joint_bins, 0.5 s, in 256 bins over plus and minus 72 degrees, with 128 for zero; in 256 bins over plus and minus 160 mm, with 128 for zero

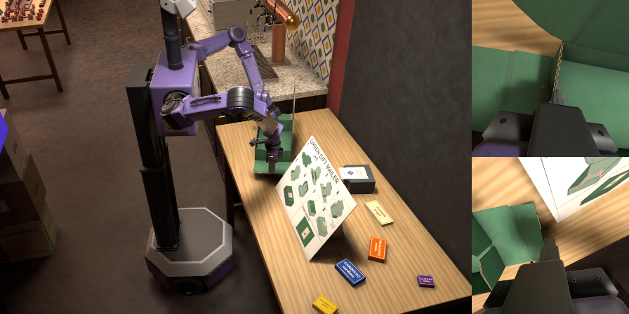R joints 120 25 29 110 -61 -51 84, 447 -194 79, 0 -8 -100, -14 -99 8, 0. L joints 103 40 35 106 -125 -39 99, 523 219 20, 45 -6 -89, -14 -99 0, 6. Torso joints 809. Base. Camera 301 -1591 1279, -1 78 -62, 100 -1 -3

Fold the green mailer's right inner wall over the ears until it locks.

126 128 126 127 125 131 127 1 128 128 128 128 128 128 128 0 128 128 128 128
